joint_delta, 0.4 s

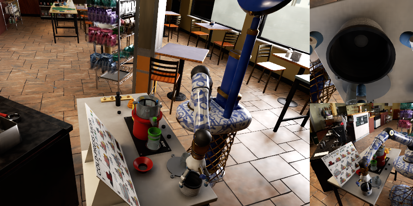R joints -46 54 20 77 -20 52 113, 358 475 75, 0 0 -100, 74 -67 0, 120, tips 0 -68 147, 59 34 146, -59 34 147. Torso joints 490. Base. Camera 834 1052 878, -34 -80 -50, -94 34 9

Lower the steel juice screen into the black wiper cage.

R500499500501500500500489t500507499i495497500m503498499 B500500500
